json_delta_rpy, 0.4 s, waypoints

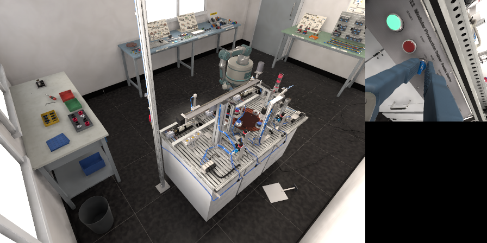R 262 -366 723, 96 -3 -27, 17 -71 68, 16. Base. Camera 1513 -2272 2240, -57 46 -68, 63 78 0

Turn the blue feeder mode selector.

{"arm": {"position": {"x": 3.8, "y": 1.3, "z": -4.6}, "rotation": {"roll": 15.8, "pitch": 1.2, "yaw": -3.7}, "grip": 0.01}}
